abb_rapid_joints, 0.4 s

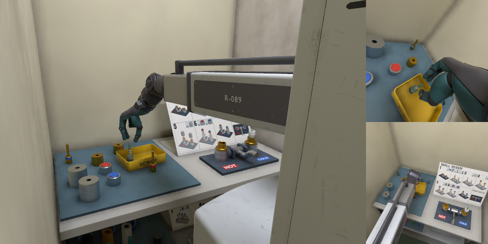R joints -9 86 117 21 -52 -35, 724 171 119, 2 1 -100, 81 59 3, 30, tips 15 25 122, 23 70 122, 6 70 122, -8 31 74, -18 31 65. Torso joints 699. Base. Camera -147 353 433, 88 -39 -28, -40 -92 2
MoveAbsJ [-8.7,85.9,116.6,21.0,-52.5,-35.2], vmax, fine, tool0;
g_MoveTo 29.6;
Set_thumb [14.9,25.3,121.7];
Set_index [23.5,69.7,122.4];
Set_middle [6.5,70.1,122.4];
Set_ring [-8.4,30.5,74.2];
Set_little [-17.8,31.3,65.4];
Set_torso [698.9];
Set_base [0.0,0.0,0.0];

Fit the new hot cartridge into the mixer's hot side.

MoveAbsJ [-4.3,86.3,106.8,31.5,-63.2,-57.8], vmax, fine, tool0;
g_MoveTo 30.4;
Set_thumb [15.0,25.1,121.7];
Set_index [23.4,68.9,122.4];
Set_middle [6.4,69.4,122.4];
Set_ring [-8.4,31.5,77.2];
Set_little [-17.8,32.4,70.7];
